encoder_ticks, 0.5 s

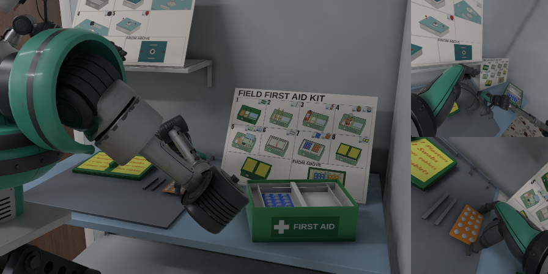R joints 31 39 -41 110 21 -73 44, 512 -153 28, 2 0 -100, 100 5 2, 96, tips 15 -12 123, 24 106 124, 6 106 125, -10 40 66, -21 39 60. L joints 50 41 -19 127 75 -70 67, 439 34 386, -11 -83 -55, -98 17 -7, 96, tips 15 12 123, 21 -106 124, 4 -106 125, -13 -107 122, -28 -104 102. Torso joints 265. Base. Camera -470 -656 507, 87 39 -29, 41 -91 -1
2403,2495,1579,3304,2287,1221,2546,96,15,-12,123,24,106,124,6,106,125,-10,40,66,-21,39,60,2613,2513,1829,3493,2907,1251,2815,96,15,12,123,21,-106,124,4,-106,125,-13,-107,122,-28,-104,102,265,0,0,2048

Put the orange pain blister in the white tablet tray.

2395,2494,1577,3296,2278,1234,2548,96,15,-12,124,24,105,125,6,107,125,-10,40,66,-21,39,60,2613,2512,1829,3492,2907,1251,2814,96,15,12,123,21,-106,124,4,-106,125,-13,-107,122,-28,-104,102,265,0,0,2048
